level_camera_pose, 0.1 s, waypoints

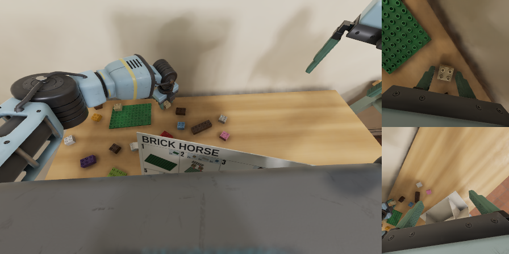R 324 199 236, 0 100 0, 80 0 -61, 110. L -123 529 438, -14 98 14, 70 -1 72, 51. Base. Head -3 60. Camera 550, 0 87 50, 100 0 0
R581550309500600500580500439110 L469632360486598514570499572051 B500500500 E500500

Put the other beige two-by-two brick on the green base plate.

L469632359487598514571499571000 E501499
